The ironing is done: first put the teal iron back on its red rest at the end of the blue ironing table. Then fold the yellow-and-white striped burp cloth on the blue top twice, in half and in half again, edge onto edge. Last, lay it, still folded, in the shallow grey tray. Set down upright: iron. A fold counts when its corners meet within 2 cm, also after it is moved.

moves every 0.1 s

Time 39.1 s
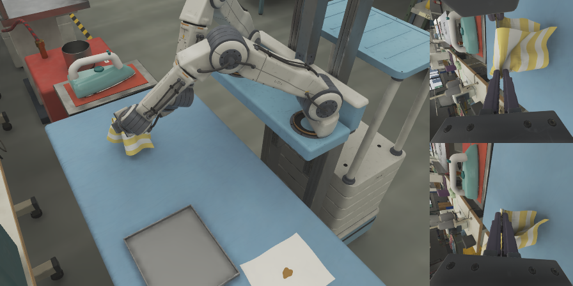C545 R435694489444561555544579457002e492592488 L417694470456561566544579457006e502610440

R485489515516500516500 L484489514515499516500
R485490515516500516500 L484489514515500516500
R486491514515500515500 L485491513514500515500
R489492511512500512500 L488492510512500513500
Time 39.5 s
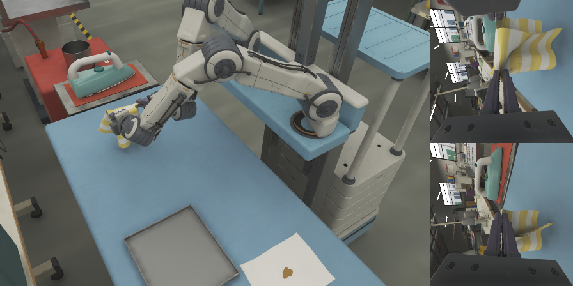C545 R430691494434539564528592473002e489599481 L411691475447539575528592472006e499615439

R492494507508500509500 L491494507509500509500
R496496504505500505500 L495496504505500505500
hold
hold
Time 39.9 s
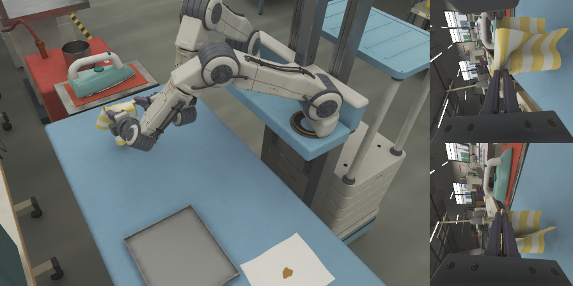C545 R429689496432531566523595479002e487602478 L410689477445531577522595478006e497619438

hold
hold
hold
hold
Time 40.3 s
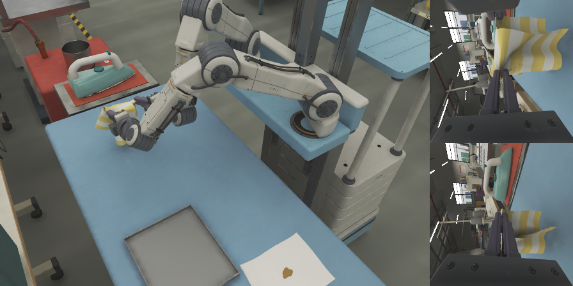C545 R429689496432531566523595479002e487602478 L410689477445531577522595478006e497619438

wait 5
R507503494 L507503493
R515507487 L514507486
R523511479 L523510478501499501500
R528512474 L527512474
